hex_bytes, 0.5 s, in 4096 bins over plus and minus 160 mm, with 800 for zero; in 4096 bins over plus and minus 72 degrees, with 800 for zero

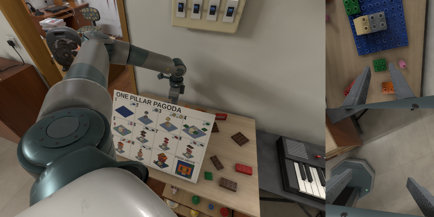R 478 371 -85, 0 100 0, 61 0 -79, 128. L 65 633 636, 0 100 0, 25 0 97, 42. Base. Head 52 45. Camera 1475, 0 71 71, 100 0 0

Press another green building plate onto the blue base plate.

8008008008008008000007FB8028EB800800800ABB800800800800800
